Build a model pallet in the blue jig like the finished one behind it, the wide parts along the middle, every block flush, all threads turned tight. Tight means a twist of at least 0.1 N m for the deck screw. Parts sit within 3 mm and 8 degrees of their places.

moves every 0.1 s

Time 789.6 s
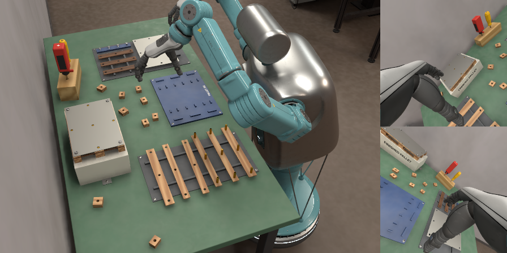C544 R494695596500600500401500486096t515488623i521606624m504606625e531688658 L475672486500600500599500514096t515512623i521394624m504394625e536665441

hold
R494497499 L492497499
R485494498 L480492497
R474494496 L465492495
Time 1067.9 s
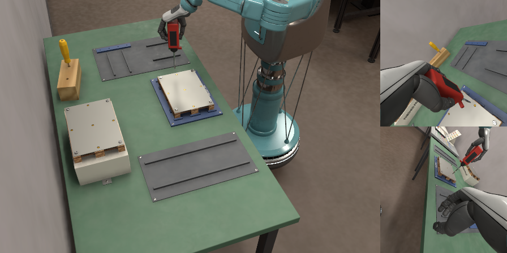C544 R495722675500600500479500402026t515526624i524567626m506567625e516676769 L483698580501600500600499497036t514479624i524429625m507428625e566653539

L525499509500527499500e518508487
L526500509501527499500e517508487
L526501510501526499500e516508489
L525503509500522499500e514507491
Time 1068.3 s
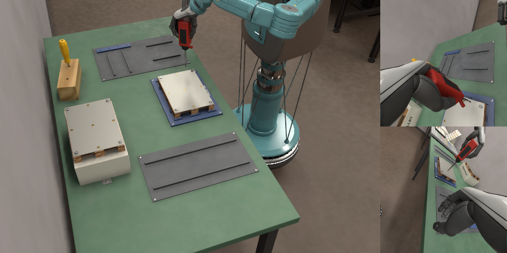C544 R495722675500600500479500402026t515526624i524567626m506567625e516676769 L494699584501600500592499460036t516479624i524428625m507429625e573656533

L522504508500517499500
L513503505500510499500
hold
L500499500500500500500
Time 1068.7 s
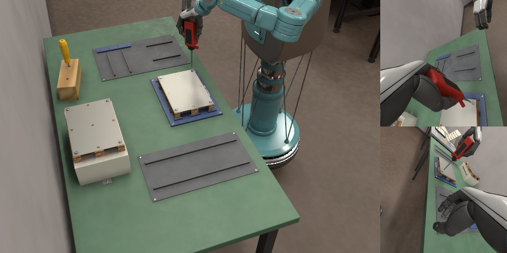C544 R495722675500600500479500402026t515526624i524567626m506567625e516676769 L498700586502600499586498449036t517479624i524428625m507429625e576658532

hold
L500499500
L501503499
L501508499
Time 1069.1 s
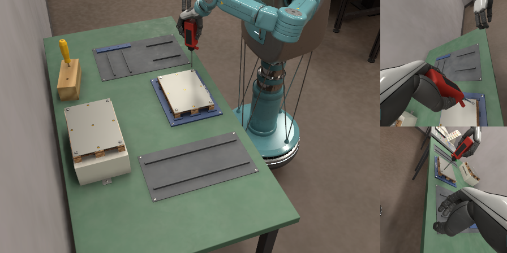C544 R495722675500600500479500402026t515526624i524567626m506567625e516676769 L498701586502600499586498449036t517479624i524428625m507429625e576658532

L501507499
L500505500
L500505500
L500507501
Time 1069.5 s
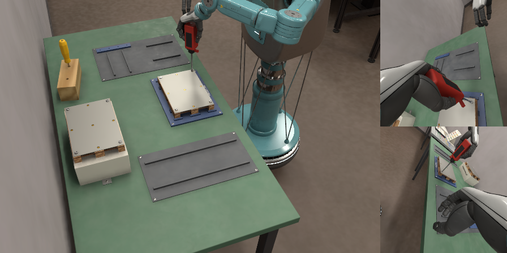C544 R495722675500600500479500402026t515526624i524567626m506567625e516676769 L498704585502600499586498449036t517479624i524428625m507429625e577660531

L500507500
L500507500
hold
hold
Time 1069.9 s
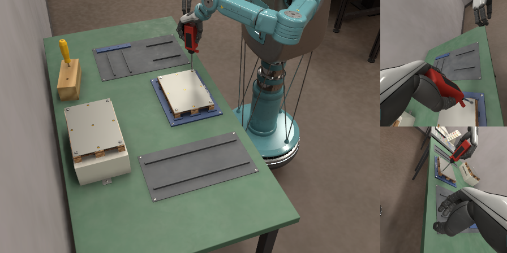C544 R495722675500600500479500402026t515526624i524567626m506567625e516676769 L498705586501600499586499449036t517479624i524428625m507429625e576660531

L501505499
hold
hold
hold
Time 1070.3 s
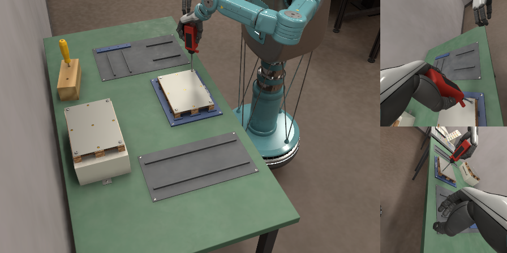C544 R495722675500600500479500402026t515526624i524567626m506567625e516676768 L498705586501600499586498449036t517479624i524428625m507429625e577660531

hold
hold
hold
L500505500t503463487m499517494
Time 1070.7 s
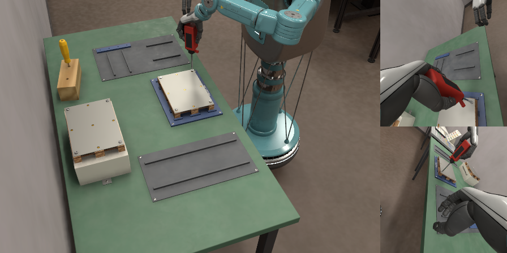C544 R495722675500600500479500402026t515526624i524567626m506567625e516676768 L498705586501600499586498449036t517479624i524428625m507429625e577660531

hold
hold
L501505499
hold
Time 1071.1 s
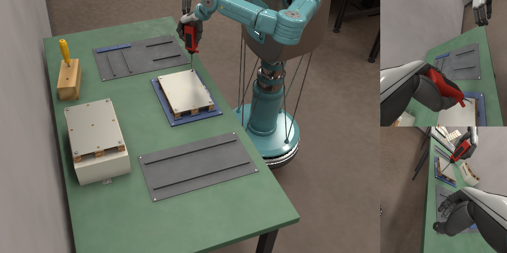C544 R495722675500600500479500402026t515526624i524567626m506567625e516676769 L498705586501600499586498449036t517479624i524428625m507429625e576661531

hold
L500506500
hold
hold
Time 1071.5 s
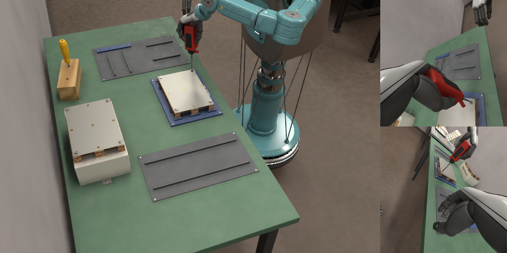C544 R495722675500600500479500402026t515526624i524567626m506567625e516676769 L498705586501600499586499449036t517479624i524428625m507429625e576661531

L501505499
L501505499
hold
hold
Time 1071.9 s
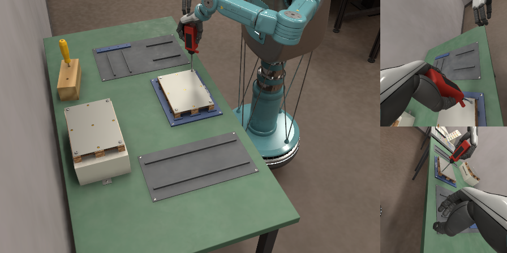C544 R495722675500600500479500402026t515526624i524567626m506567625e516676769 L498705586501600499586499449036t517479624i524428625m507429625e576661531

L500506499
hold
hold
hold
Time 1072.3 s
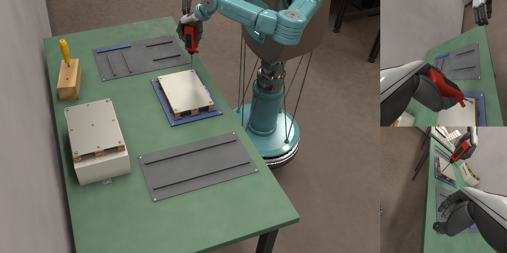C544 R495722675500600500479500402026t515526624i524567626m506567625e516676769 L498705586501600499586499449036t517479624i524428625m507429625e576661531

hold
L501505500t502463487
hold
hold
